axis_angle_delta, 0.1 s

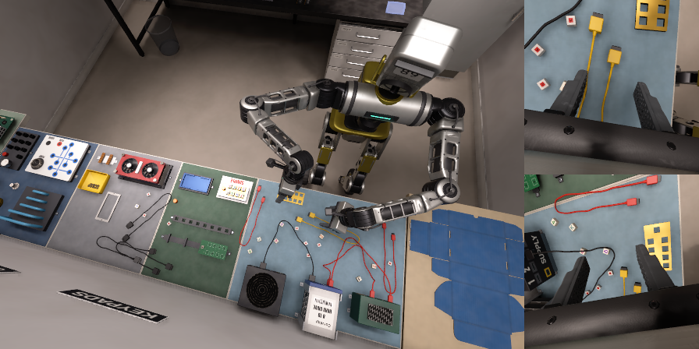R 455 -304 1052, 26 -23 -94, -97 -2 -26, 59. L 482 -106 937, -7 -43 -90, -98 18 0, 59. Base. Camera 704 -270 1935, -32 -13 -94, -24 97 -5

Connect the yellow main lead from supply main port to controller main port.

left position: -0.1 -0.4 -0.6; gripper: 5.0
